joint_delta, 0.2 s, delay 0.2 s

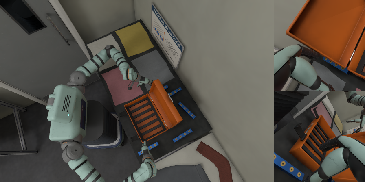R joints 60 66 -31 92 144 -102 -39, 509 -246 163, 20 5 -98, -24 97 0, 81, tips 13 -7 104, 18 86 105, 3 88 105. L joints 72 63 -41 116 96 -112 97, 527 193 194, 0 0 -100, -100 0 0, 81, tips 13 10 103, 18 -89 104, 3 -89 105. Torso joints 226. Base. Camera 524 -245 1319, -5 33 -94, 100 -6 -7

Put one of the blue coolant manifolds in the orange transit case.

R493477489477504479465491t500507502i500496500m500496500
